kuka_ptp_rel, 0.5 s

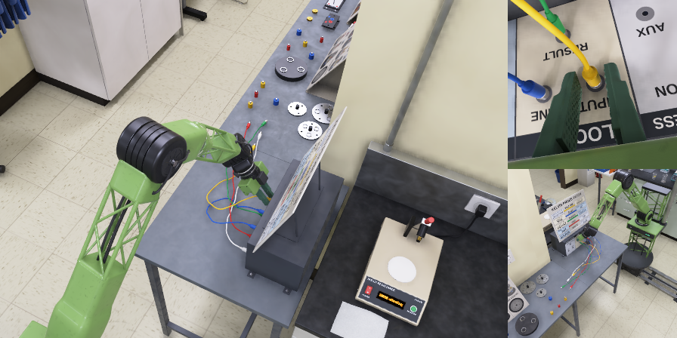R joints 10 38 102 -55 48 -58, 839 -281 112, 0 -62 -79, 100 -1 0, 25. Torso joints 575. Base. Camera -77 -550 1509, 57 21 -79, 41 -91 5

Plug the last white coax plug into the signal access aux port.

PTP_REL {A1 -1.45, A2 0.10, A3 -8.74, A4 19.11, A5 7.61, A6 -5.70}
SET_base({forward 0.0, left 0.2, turn_left 0.05})
